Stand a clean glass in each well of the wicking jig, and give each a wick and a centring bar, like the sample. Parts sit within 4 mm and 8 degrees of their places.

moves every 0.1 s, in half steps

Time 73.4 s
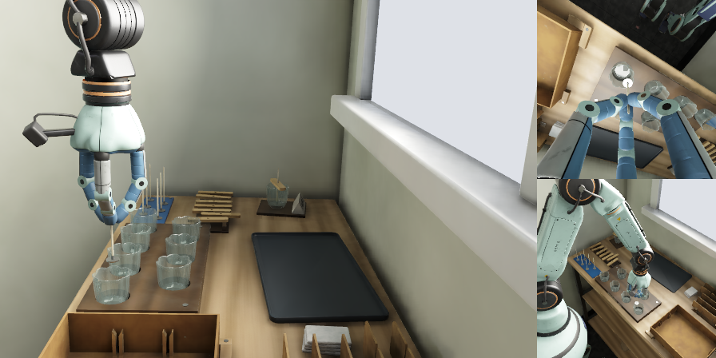C514 R447558429500600500496500600000t500495647i508505646m493504646e403422447

R503500492
hold
hold
R501522497
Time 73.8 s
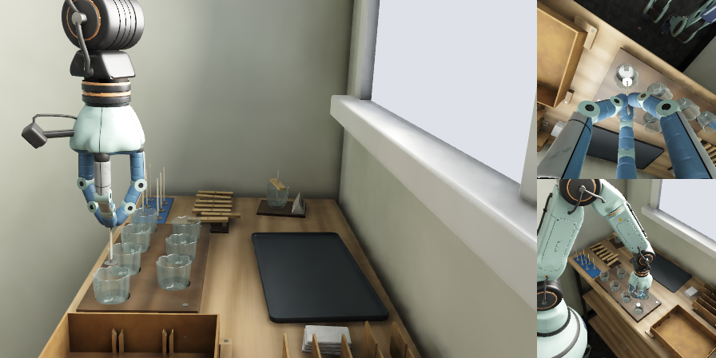C514 R447558428500600500495500600000t500495647i508505647m493504647e404423447

R502544495
R503554496
R502552499
R500540500
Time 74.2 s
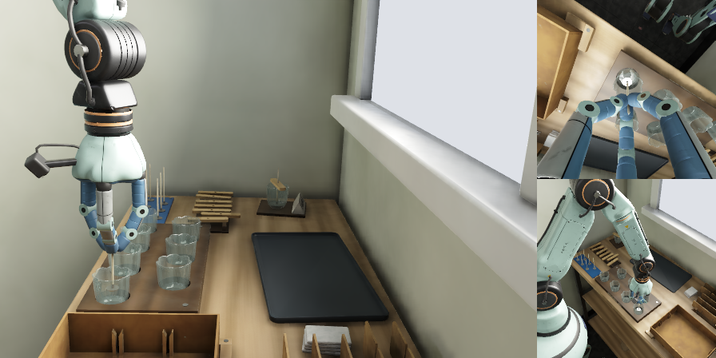C514 R448569427500600500495500600000t500495647i508505647m493504647e412428443

R498528501
R497522499
R498518496
R498510496
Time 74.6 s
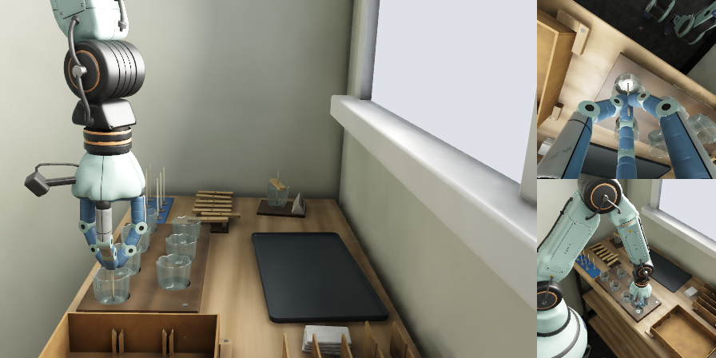C514 R448573427500600500495500600000t500495646i508505646m494504647e416431442

Ri495497497m506497496
hold
R500504500
Rt500503498i496498498m504499498
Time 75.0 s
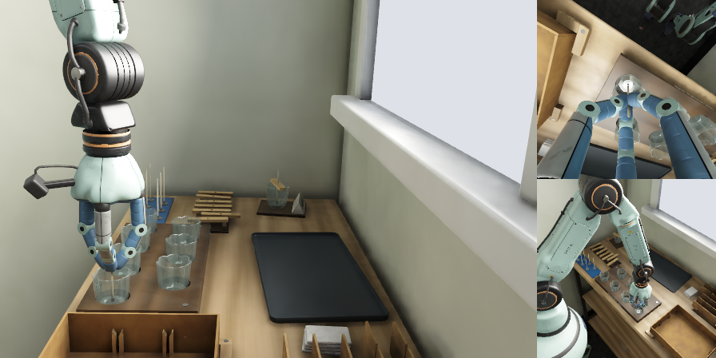C514 R447574427500600500495500600000t500495646i508504646m493503646e416431442

R500502500t500501500i499499500m501500500
R500500500t500499500i501501500m499501500
Rt500496500i503502500m497502500
Rt500495500i504503500m496502500
Rt500490500i507505500m493504500
Ri504502500m495503500
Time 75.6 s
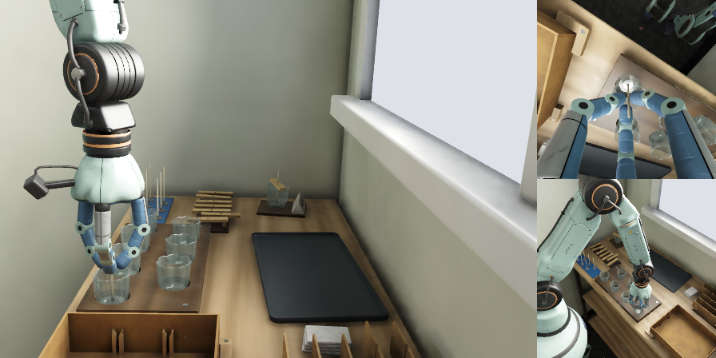C514 R447574427500600500495500600011t500488646i513508646m488506646e416431442

Rt500495500i501501500m497502500
hold
R500496500
R500474504
